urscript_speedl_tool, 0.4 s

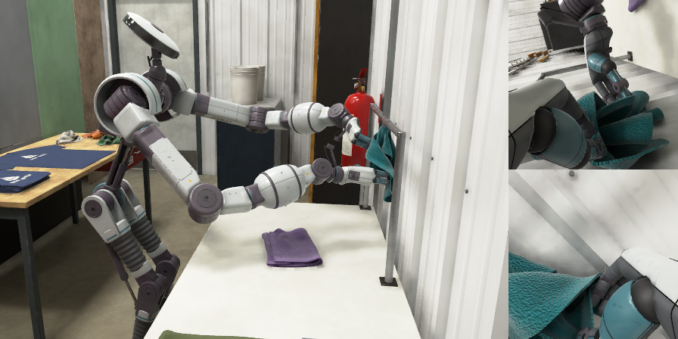R 480 480 1700, 69 25 68, 70 0 -71, 34, tips 24 30 153, 29 86 154, 6 83 154. L 502 391 1791, 83 40 -39, 41 4 91, 0, tips 28 -54 153, 28 -72 157, 6 -56 151. Base. Camera 1502, 0 26 97, 100 0 0

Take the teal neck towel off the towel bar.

speedl(in_tool([-0.009, -0.001, -0.021, -0.01, 0.00, 0.00]), a=5) # right
rq_move(172) # right
set_thumb([0.004, 0.010, 0.001]) # right
set_index([0.004, -0.010, 0.003]) # right
set_middle([0.000, 0.000, 0.000]) # right
speedl(in_tool([0.000, 0.000, 0.000, 0.00, 0.00, 0.00]), a=5) # left
rq_move(255) # left
set_thumb([0.000, 0.000, 0.000]) # left
set_index([0.000, 0.000, 0.000]) # left
set_middle([0.000, 0.000, 0.000]) # left
set_base([0.000, 0.000, 0.000])
